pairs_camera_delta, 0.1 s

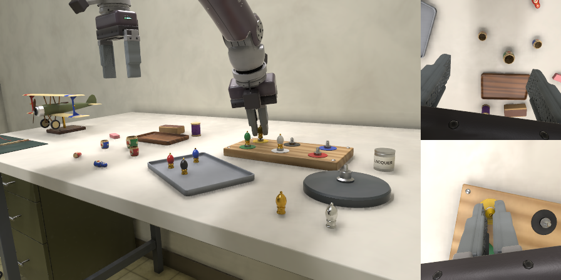R 113 -27 745, 23 80 56, 96 -8 -28, 12. L -198 -150 723, 4 98 21, -71 -12 70, 94. Camera 188, -4 -98 -21

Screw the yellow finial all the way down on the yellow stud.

R: position x=+0 y=+1 z=+1 rotation rx=-3.1 ry=-10.6 rz=-7.0 grip=+12 | L: position x=+0 y=+0 z=+0 rotation rx=+0.1 ry=+0.0 rz=+0.0
